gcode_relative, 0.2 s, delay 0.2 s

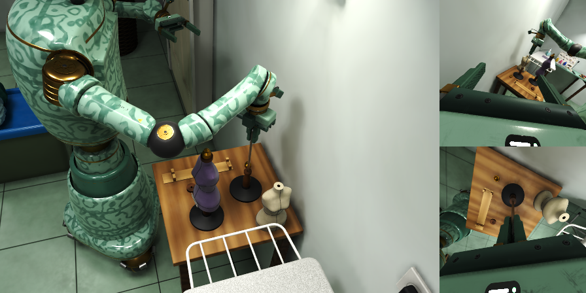R 576 -240 263, 0 0 -100, 77 -63 0, 7. L 363 253 313, 67 -74 -7, -72 -67 16, 110. Base. Camera 428 -1039 1093, 4 68 -74, 100 -3 3

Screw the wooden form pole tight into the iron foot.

T1 G91 G1 X0.0 Y-0.1 Z-0.9 A0.0 B-0.2 C-25.1 S0.0
